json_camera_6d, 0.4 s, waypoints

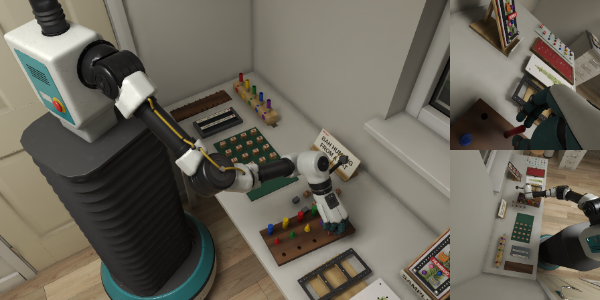R 331 229 1136, 6 67 74, 50 62 -61, 18, tips 15 30 124, 24 64 125, 6 63 125, -10 40 66, -22 39 59. Base. Camera 1850, -7 -67 -74
{"arm": {"position": [0.331, 0.229, 1.136], "rotation": [0.867, -0.403, 0.294, 0.495, 0.622, -0.606], "gripper": 0.018, "thumb": [0.015, 0.030, 0.124], "index": [0.024, 0.064, 0.125], "middle": [0.006, 0.063, 0.125], "ring": [-0.010, 0.040, 0.066], "little": [-0.022, 0.039, 0.059]}, "base": [0.000, 0.000, 0.000]}

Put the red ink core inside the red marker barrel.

{"arm": {"position": [0.330, 0.231, 1.139], "rotation": [0.866, -0.404, 0.293, 0.496, 0.621, -0.607], "gripper": 0.005, "thumb": [0.015, 0.036, 0.124], "index": [0.024, 0.056, 0.125], "middle": [0.006, 0.054, 0.125], "ring": [-0.010, 0.040, 0.066], "little": [-0.021, 0.039, 0.059]}, "base": [0.000, 0.000, 0.000]}
